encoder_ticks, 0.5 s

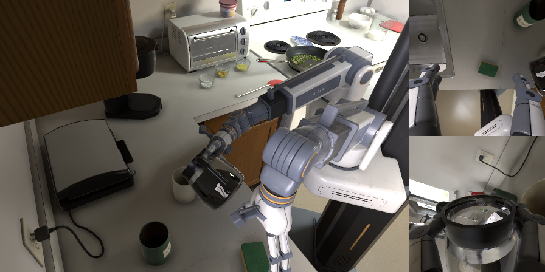R joints -43 77 53 111 -32 44, 462 379 181, 30 95 -1, 36 -12 -93, 95, tips 0 -52 146, 12 56 147, -12 62 147. L joints 64 115 95 0 -110 64, 263 612 263, 4 8 -100, 63 -78 -4, 126, tips 0 75 145, 12 -74 147, -12 -74 147. Torso joints 691. Camera 297 930 825, 19 -71 -68, -96 -28 2
1559,2927,53,3310,1687,2545,95,0,-52,146,12,56,147,-12,62,147,2781,3360,95,2050,799,2781,126,0,75,145,12,-74,147,-12,-74,147,691

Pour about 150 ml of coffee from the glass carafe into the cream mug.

1572,2929,59,3297,1673,2662,80,0,-23,143,12,29,146,-12,35,149,2781,3360,95,2050,799,2781,126,0,75,145,12,-74,147,-12,-74,147,692
